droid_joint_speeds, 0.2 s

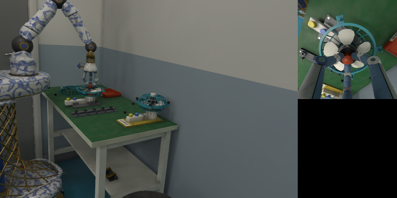R joints 19 30 -11 120 12 30 -24, 405 -190 141, 0 0 -100, 97 -26 0, 23, tips 0 -18 147, 17 10 146, -18 11 146. Torso joints 570. Base. Camera -667 -1376 509, 81 53 -27, 57 -82 9

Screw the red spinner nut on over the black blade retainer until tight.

[-0.42, 0.06, -0.50, 0.01, 0.49, 0.05, 1.60, 0.94, 0.000, 0.000, 0.000, 0.000, 0.000, 0.000, 0.000, 0.000, 0.000, 0.000, 0.000, 0.000, 0.00]
